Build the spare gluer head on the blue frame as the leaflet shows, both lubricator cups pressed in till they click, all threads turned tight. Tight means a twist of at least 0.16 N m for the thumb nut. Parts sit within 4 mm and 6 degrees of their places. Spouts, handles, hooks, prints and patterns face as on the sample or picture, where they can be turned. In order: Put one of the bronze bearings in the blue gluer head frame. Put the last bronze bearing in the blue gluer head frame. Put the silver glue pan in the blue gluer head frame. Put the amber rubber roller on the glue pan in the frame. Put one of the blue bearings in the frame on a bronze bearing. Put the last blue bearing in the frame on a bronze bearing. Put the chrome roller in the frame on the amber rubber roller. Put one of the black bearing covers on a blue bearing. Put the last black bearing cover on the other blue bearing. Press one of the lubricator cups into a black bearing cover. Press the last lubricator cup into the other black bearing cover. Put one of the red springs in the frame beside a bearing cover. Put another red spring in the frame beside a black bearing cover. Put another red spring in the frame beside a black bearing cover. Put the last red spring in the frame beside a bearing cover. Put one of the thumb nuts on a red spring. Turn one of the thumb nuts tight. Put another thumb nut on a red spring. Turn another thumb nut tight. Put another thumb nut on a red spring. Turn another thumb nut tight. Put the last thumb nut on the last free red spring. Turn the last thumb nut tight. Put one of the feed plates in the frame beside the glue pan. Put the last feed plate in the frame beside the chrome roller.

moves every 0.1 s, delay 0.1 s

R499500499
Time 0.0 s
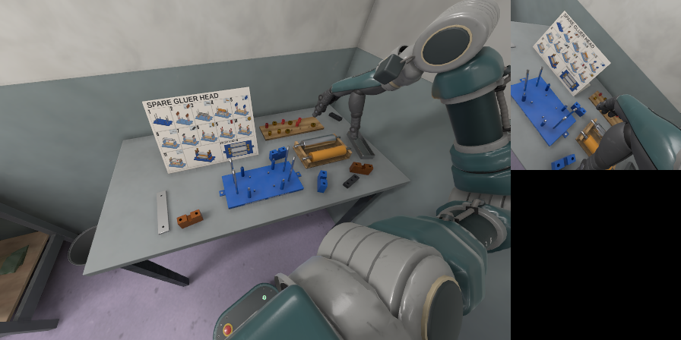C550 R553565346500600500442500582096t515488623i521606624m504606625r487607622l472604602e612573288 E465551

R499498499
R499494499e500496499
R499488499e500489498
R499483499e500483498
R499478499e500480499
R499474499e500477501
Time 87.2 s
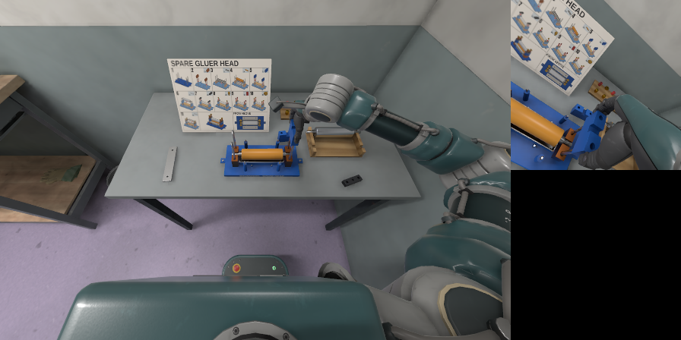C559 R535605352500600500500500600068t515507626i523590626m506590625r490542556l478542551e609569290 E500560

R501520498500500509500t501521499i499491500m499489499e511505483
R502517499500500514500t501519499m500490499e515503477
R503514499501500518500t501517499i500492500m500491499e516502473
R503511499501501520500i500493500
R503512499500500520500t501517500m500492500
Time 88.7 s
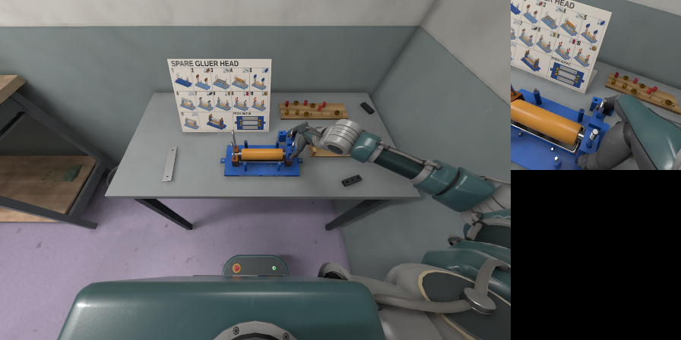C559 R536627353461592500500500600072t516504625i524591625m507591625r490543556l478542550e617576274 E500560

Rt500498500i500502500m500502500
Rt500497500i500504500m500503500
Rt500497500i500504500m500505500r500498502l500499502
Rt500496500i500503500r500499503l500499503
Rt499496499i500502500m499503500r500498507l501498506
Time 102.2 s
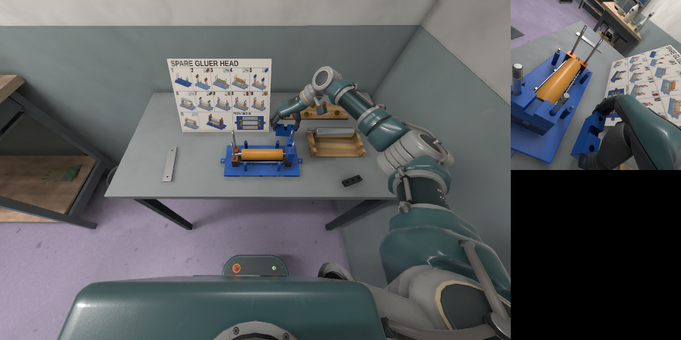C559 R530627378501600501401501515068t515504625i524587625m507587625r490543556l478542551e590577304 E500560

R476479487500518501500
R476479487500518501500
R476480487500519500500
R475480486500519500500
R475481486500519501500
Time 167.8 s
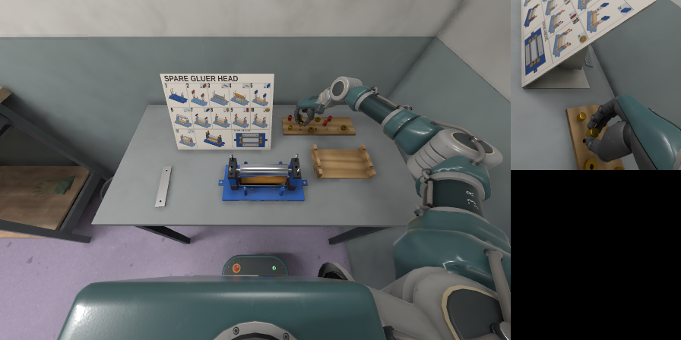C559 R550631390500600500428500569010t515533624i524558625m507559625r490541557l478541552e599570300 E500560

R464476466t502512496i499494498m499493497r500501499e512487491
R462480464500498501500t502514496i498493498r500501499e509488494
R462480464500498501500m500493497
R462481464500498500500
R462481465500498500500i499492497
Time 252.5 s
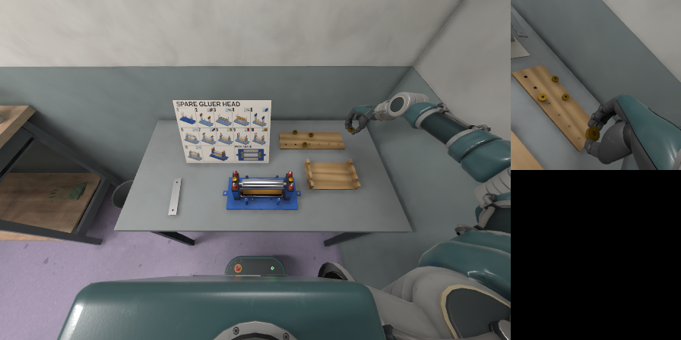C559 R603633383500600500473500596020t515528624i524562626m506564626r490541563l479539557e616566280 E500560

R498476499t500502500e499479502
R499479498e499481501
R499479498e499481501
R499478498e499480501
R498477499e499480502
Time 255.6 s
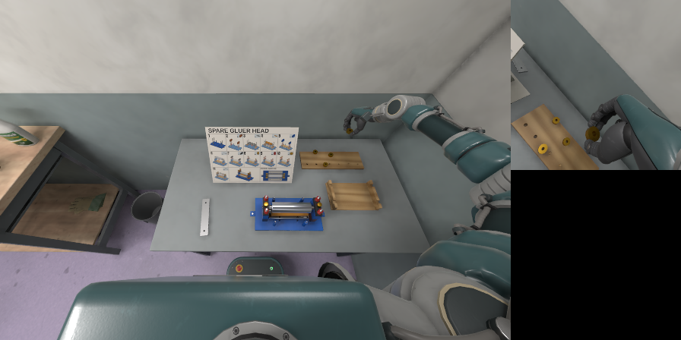C559 R603635383500600500473500596020t515528625i524562626m506564626r490541564l479539558e616566280 E500560

hold
R490500491500496500500
R480501482500492500500
R469502472500487500500
R463502466500484500500
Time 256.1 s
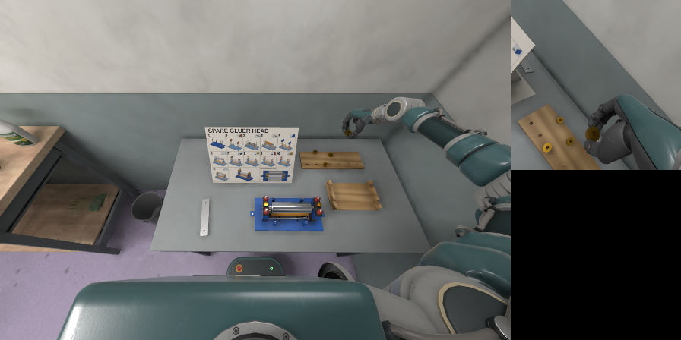C559 R599636379499600500468500595020t515528625i524562626m506564626r490541564l479539558e617566278 E500560

R458503463500482500500
R457503463500481500500
R457503463500480500500
R458503463500481500500
R457504464500481501500
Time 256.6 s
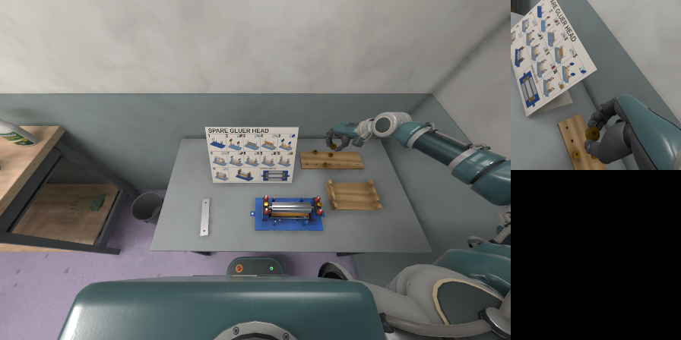C559 R580638361500600501440500580020t515528625i524562626m506564626r490541564l479539558e621565269 E500560

R457504463500481501500e502497496
R458503463500481500500e501498498
R458503463500481500500
R457504463499481500500
R457504464499481501500
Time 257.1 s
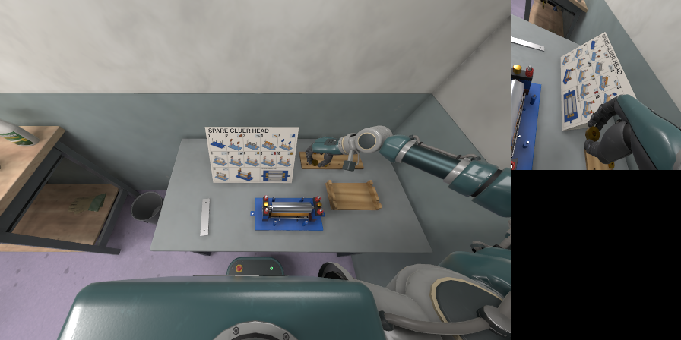C559 R558640343500600501416499555020t515528625i524562626m506564626r490541564l479539558e622565267 E500560

R458504464500481501500
R458504463500481500500
R458503463500481500500
R457504463499481500500
R458505463499481500500e490509518
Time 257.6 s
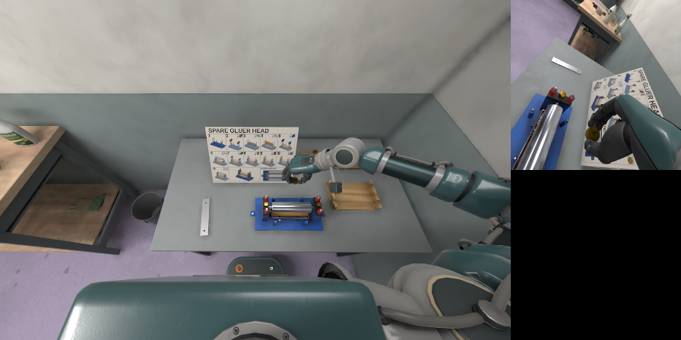C559 R537642324499600501403499523020t515528625i524562626m506564626r490541564l479539558e620569271 E500560

R459507464500481500500
R461512466500482501500
R464517469500483501500
R474518477500487500500
R485517487500491500500
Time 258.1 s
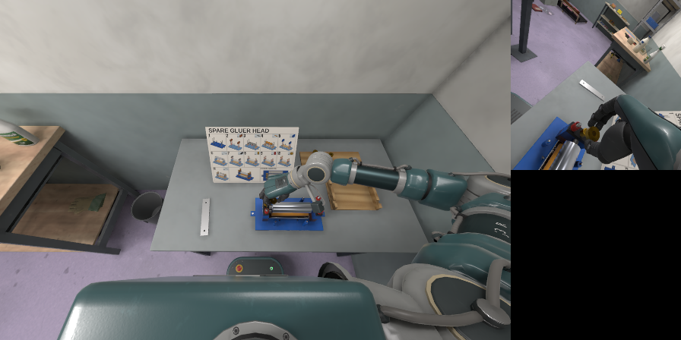C559 R517648306499600500401499490020t515528625i524562626m506564626r490541564l479539558e613577281 E500560

R494511494
hold
hold
R499499499
hold
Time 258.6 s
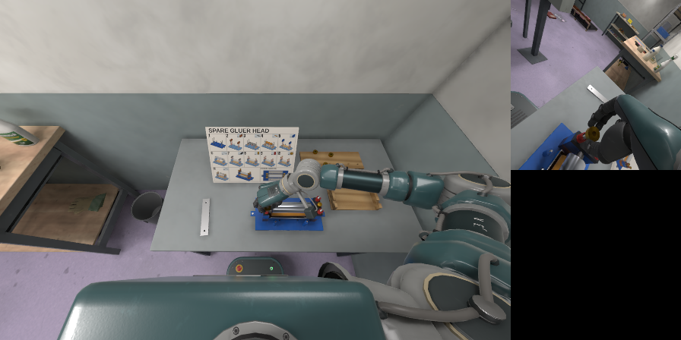C559 R514653303499600500402499482020t515528625i524562626m506564626r490541564l479539558e610580283 E500560

hold
hold
R498500499
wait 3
R499501499
R498502499
R498505498
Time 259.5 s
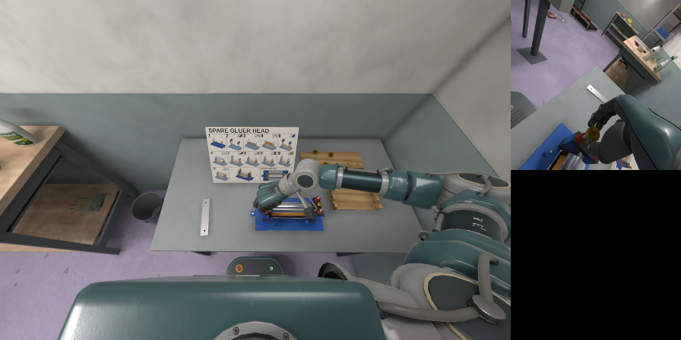C559 R513653303499600500402499482020t515528625i524562626m506564626r490541564l479539558e610581283 E500560

R499507498
R499507498
R499506499
hold
Rl500500501
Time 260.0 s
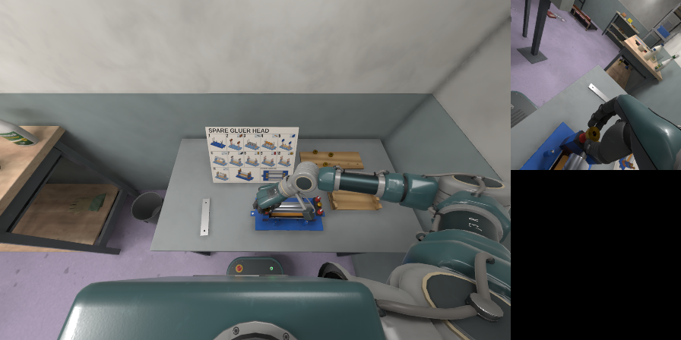C559 R513656303499600500402499482020t515528625i524561626m506564626r490541564l478539558e609582283 E500560

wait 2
R498500499500517499500e506506486
R498500499500534499500e510519467
R499500499500543500500
R499500499500544500500
R499500501501545500500
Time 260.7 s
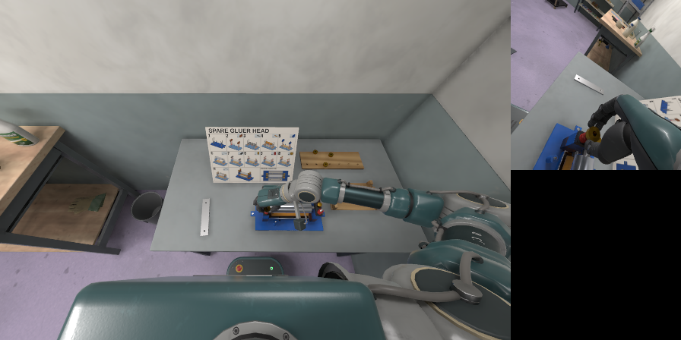C559 R513657303499600499402499520020t514527625i524561626m507564626r490541564l478539558e611588274 E500560

R499500501501548499500
R499500501501551499500
R499500501500552499500
R499500500500553500500t501502500i500499500
R499500500500553499500t501501500i500499500m500501500
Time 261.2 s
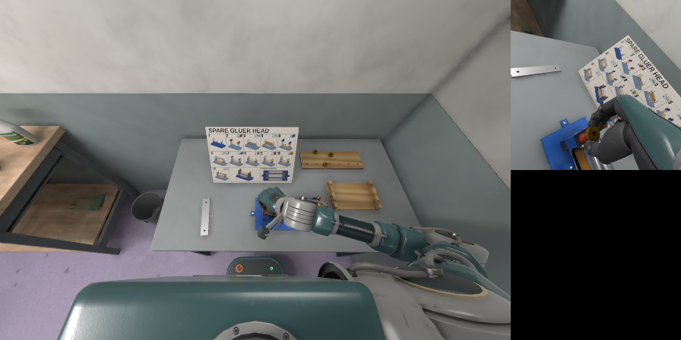C559 R513657304499600500451500587021t514527625i524562626m506563626r490541564l478539558e605607259 E500560

R499500499500546499500t501500500i500501500
R499500499500528499500t500499500i500502500m500502500
Rt500498500i500503500m500503500
R500501499t500497500i500503500m500503500
Rt500494500i500509500m500506500
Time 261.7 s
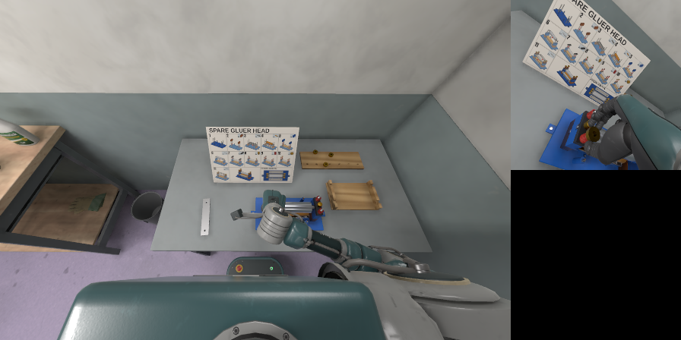C559 R514656304499600500512500599024t514525625i524564626m507566626r490541564l478539558e589623251 E500560

Rt501497500r500500501l500500501
hold
Ri500501500r500499501
R498500499t500500499r500499501l501500500
hold
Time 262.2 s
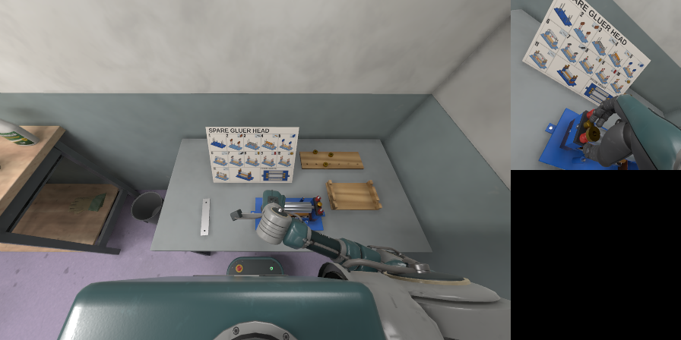C559 R513657304499600500511500599035t515522625i524572626m507572626r490540566l478539559e588623251 E500560

hold
hold
R499500499500477500500e528479510
R499501499500454500500t500501500
R501501499500443500500
R499500498500442500500
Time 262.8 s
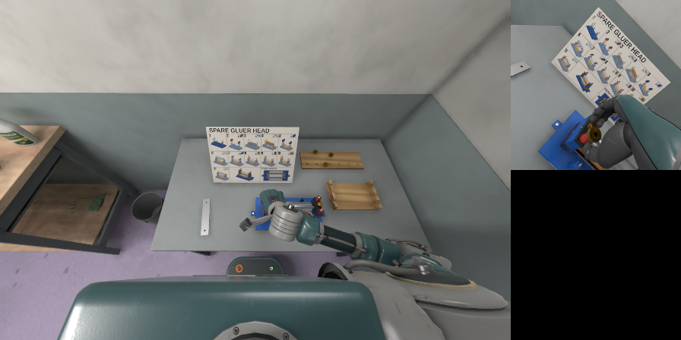C559 R513657304500600500471500596035t515522624i524572626m507572626r490540566l479539559e597615255 E500560

R498499498500443500500
R498499498499446501500
R499499499499450501500
R499498500500453501500
R499498500500454501500e498470538
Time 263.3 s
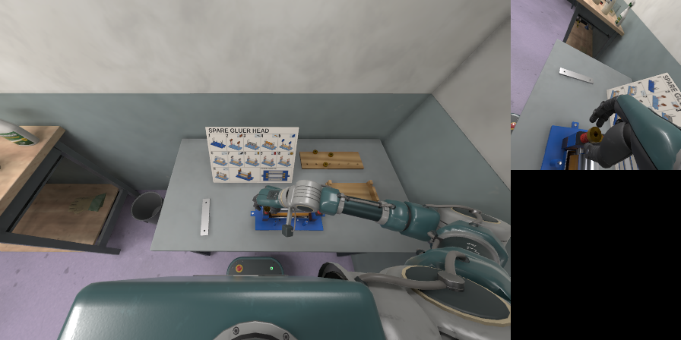C559 R513657303501600500405501531035t515522624i524572626m507572626r490540566l479539559e611593269 E500560

R499499500499454501500
R499499500499454501500
R499499498499451500500
R499499497500446500500i499497499m500498499
R498499498500442500500t500504500i499493499m500494499e464501538
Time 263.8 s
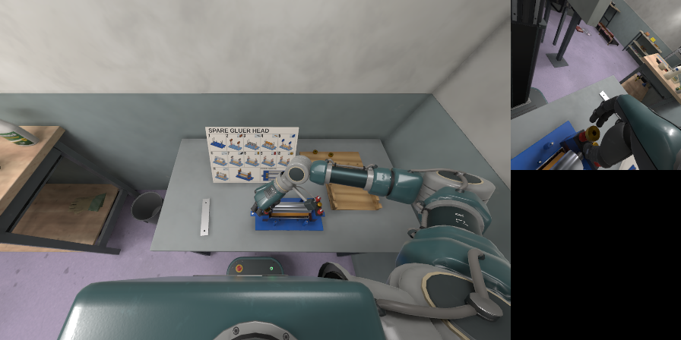C559 R513657303501600500414501449034t515522624i524572626m507572626r490540566l479539559e604585287 E500560

R499500499499442500500i500494500m500495500
R499500499499442499500t500504500i500496500m500496500
R500500498500442499500t500504500i500497500m500497500e456498532
R499499498500442499500t500499500i500499500m499500500
R500499499500443499500t501509498i499495499m500496499r500500499l500500499
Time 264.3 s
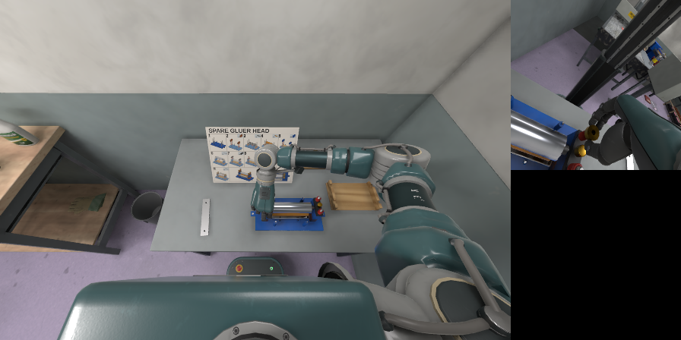C559 R513657302500600500500500400023t515527624i524564625m506565625r490540566l479539559e585585305 E500560

R500500500500475499500t502522493i499489496m500490496r500500497l500500497
R499500499500519499500t503533487i498483494m499485493e513501493
R500500499500549499500t503530488r500500497l501500497
R500500498500557500500t503522492i497485495m500494498r500500497
R500500498501558500500t506521493i497487496r500500497l501501498e544502469
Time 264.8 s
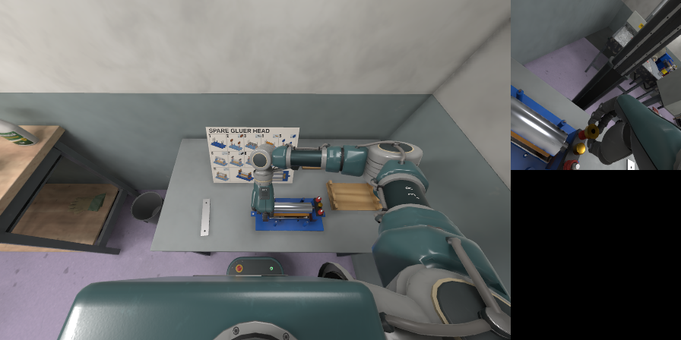C559 R513657303500600500493500400014t512532623i525563625m505558622r490540562l479540556e582585306 E500560

R500500498500559500500t507519494m501497500r500500497l500500498
R499500497500559500500t507516495i498490497m500498500r500501497l500500498
R499500497500559500500t506511497i498492498m500500501l500500498e538495463
R499500497500556500500t506507499i498494499m500502501r500501498l500501498
R498500496500553500500t506505499i498495499m500503501e527504461
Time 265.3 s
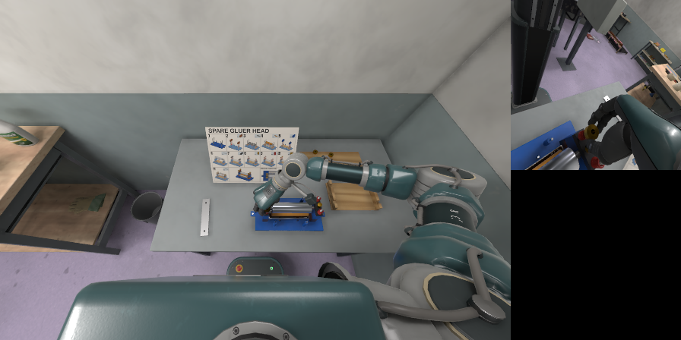C559 R513657303501600500410501456016t513530624i524563626m506559624r490540558l479540552e602585289 E500560

R498500496500551501500t505503499i499496498m501504501r499502499l500501499e519520453
R498500496500549501500t504503500i499497499r499502501l500500501e512529449
R498501496500548500500t503503499m500501500r500501502l500500502e505530453
R498501497500549500500t504508498i500497499m500498499r500499503l501499503
R498500499501551500500t504513497i499494498m500495498r500499501l501500501
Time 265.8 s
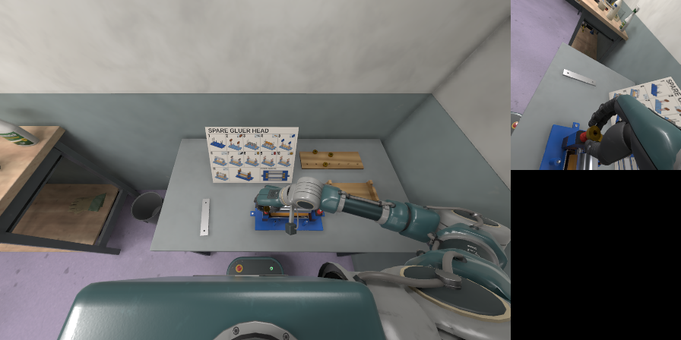C559 R513657303500600499409501541020t516528624i523562625m506563625r490542558l478541553e610594268 E500560

R499500501502555500500t502518495i499492498m499491497r500500499l500500499
R499499501502558499500t502521493i499491497m499489495
R499499500501559499500t500509498i500496499m500495499l501500500
R500499500501558500500t499499500i500501500m501501500r500500501l500500501e445548473
R500499499501527500500t500498500i500502500m500502500l500500501
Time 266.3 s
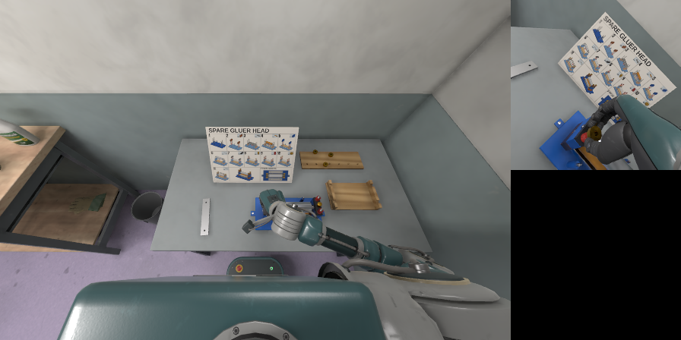C559 R513657303500600499483501599017t516530624i524560625m506563625r490542558l479541553e597617250 E500560

R500500499501482499500t500498500i500502500m500502500
R500500500500452499500t500497500i500503500m500502500
R500499500500443500500t500496500i500504500m500503500e550448531
R498499499500443501500t499494500i500507500m500505500r500499503l501499502
R498499499500445501500t499496500i500506500r500499505l501499504
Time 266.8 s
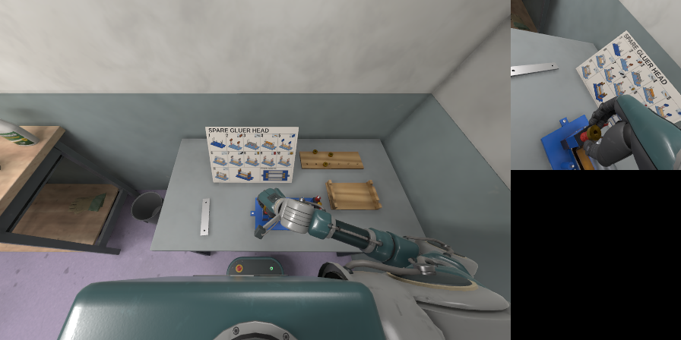C559 R513657303501600500439501579027t516525624i524565625m506568625r490542560l478540554e603609255 E500560

R497499499500448501500m500503500r500499505l500499504
R498498500500451501500i500502500r500499503l500500503
R499498500499453501500r500500502
R499499500499453501500
R498499499500452501500l500500501
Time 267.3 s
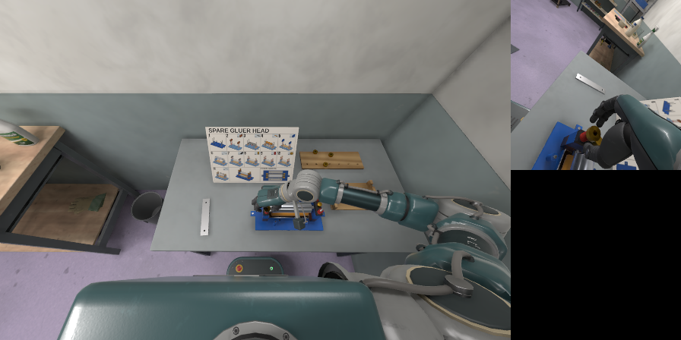C559 R513657303501600500400501502035t515522624i524571625m507572625r490540566l479539559e610591273 E500560

R498499499500449500500
R498499498499445500500i500501500e471500539
R498499498499443500500t500504500i500496500m500495500
R498499498499442500500
R498500498500441499500t500504500m500495500
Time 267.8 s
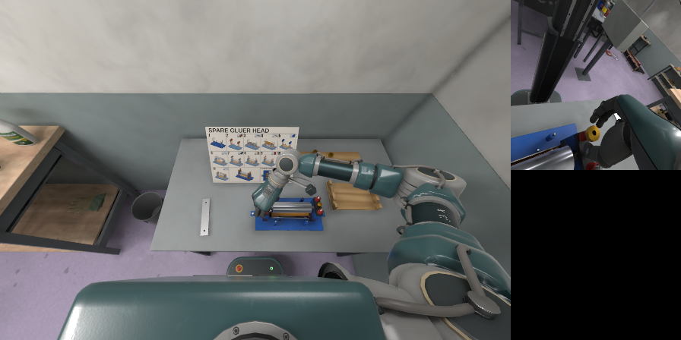C559 R513657303500600500449500414029t515525624i524568625m506568625r490540566l478539560e594589295 E500560

R499500499500441499500t500503500i500496500m500496500e457497534
R499500499500442499500t500503500m500497500
R499499499500442499500t500503500i500497500
R499499499500470499500t499500500i500501500
R499499499500515499500t500510497i499496499m500495498r500500499l501500499e509500495
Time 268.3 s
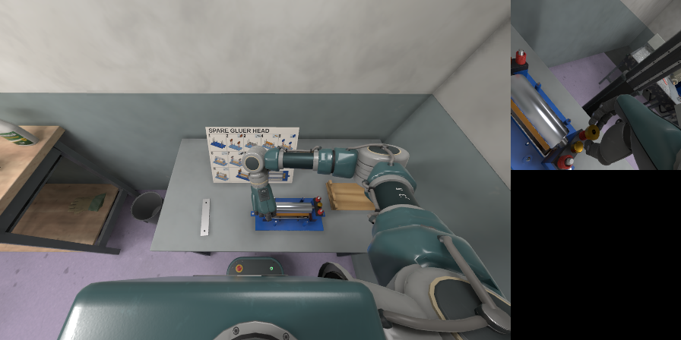C559 R513657302500600500536500407022t516527624i524565625m506564625r490540566l478539560e577588307 E500560

R500500499501547499500t502522493i498490497m499489496r500500497l501500497
R501501499501557500500t504532487i498483495m499484493
R500500498500558500500i498484495m499486494r500500497l501500497e542502469
R500500498500559500500t507531487r500500497
R499500498500559500500t508526491i497488496m500491496r500500497l500500498
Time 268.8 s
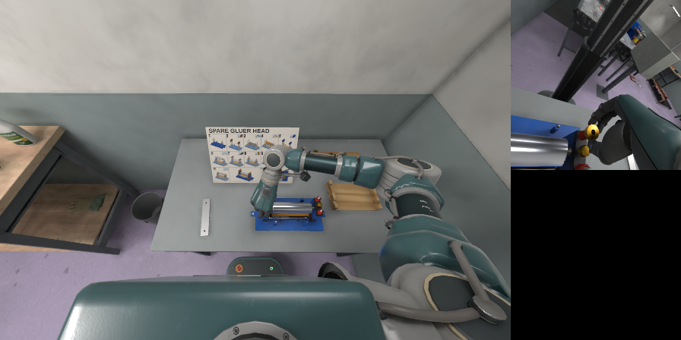C559 R513657303500600500455500411014t511531623i524562625m506558624r490540562l479539556e590590298 E500560

R499500497500559500500t508518494i498491497m500495498r500500497l500500498
R499501497500558500500t507513496i498493498m500498499r500500497l500500498
R499501496500556500500t507509498i499495499m500499500l500501498e527503459
R498500496500554500500t506505499i499497499m501501501r500501498l500501498e519515453
R498501496500550501500t505504500i499497499m501502501e511521454
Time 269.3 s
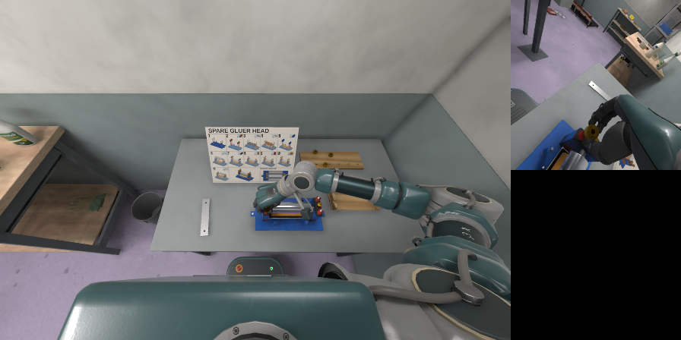C559 R513657303501600500400501501017t513530624i524563625m506559624r491540558l479540552e609591274 E500560

R498501496500548501500t504503500i499498500r499502500l500501500
R497501495500549500500t504503500r499501502l500500502
R497501497500552500500t503502500i500499500r500500503
R497500498501555500500t503502500r500499503l501499503
R498500499501558500500t501502500i500500499l500500502
